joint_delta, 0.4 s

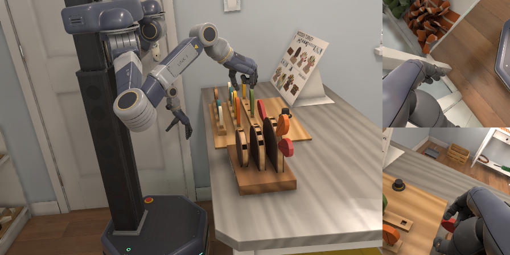R joints 66 67 -67 116 66 -79 39, 466 -189 976, 0 30 -96, 99 12 4, 19, tips 15 23 124, 15 71 125, 6 43 74, -10 40 66, -21 39 60. L joints -5 -44 36 94 38 -50 -44, 92 359 562, -42 0 -91, -91 0 42, 96, tips 15 12 123, 21 -106 124, 4 -106 125, -13 -107 122, -28 -104 102. Torso joints 519. Base. Camera 470 -1275 1310, -17 90 -40, 99 13 -11

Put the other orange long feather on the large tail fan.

R398455412572332489664499t500500500i500500500m500500500r500500500l500500499 L500500500499500500500500 B500500500
